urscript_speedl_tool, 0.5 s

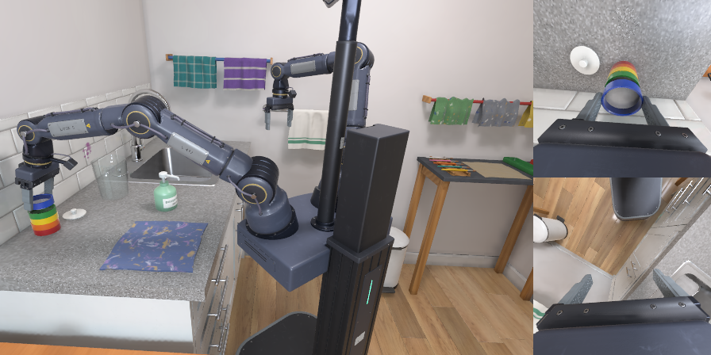R 62 296 1290, 0 100 0, -80 0 -60, 110. L -669 432 800, -25 97 1, -4 1 -100, 70. Base. Camera 1451, 1 39 92, 100 -3 0

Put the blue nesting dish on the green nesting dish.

speedl(in_tool([0.000, 0.000, 0.000, 0.00, 0.00, 0.00]), a=5) # right
rq_move(0) # right
speedl(in_tool([0.004, -0.001, 0.013, 0.00, 0.00, 0.00]), a=5) # left
rq_move(101) # left
set_base([0.000, 0.000, 0.000])
